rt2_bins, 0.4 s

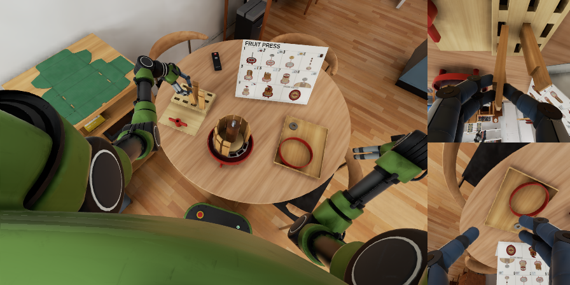R 491 -439 1000, 30 12 -95, -38 93 0, 55, tips 0 -36 145, 12 36 147, -12 35 147. L 664 319 889, 1 -66 -76, 99 -11 11, 5, tips 0 11 144, 12 -14 147, -12 -9 145. Base. Camera 93 18 1619, 41 12 -91, 29 -96 0

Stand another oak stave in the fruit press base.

0 128 128 128 128 128 128 144 128 128 128 128 128 128 128 128 128 118 124 146 171 97 104 255 128 128 128 128 128 128 128 128 128 128 128 128
